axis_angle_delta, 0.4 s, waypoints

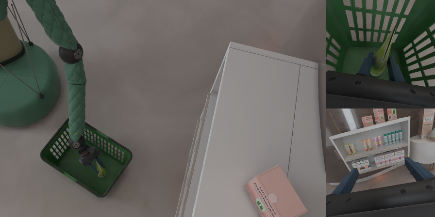R 674 -202 1098, 78 62 -11, 62 -78 1, 110. L 747 202 112, 77 21 -60, 27 -96 0, 34. Camera 1340 109 2193, -32 26 -91, 51 86 6

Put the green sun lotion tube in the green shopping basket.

right position: 0.0 0.0 0.0; rotation: -0.70 -0.71 -0.07 0.1
left position: 0.0 0.0 -0.8; rotation: -0.14 -0.10 0.99 0.5; gripper: 0.6
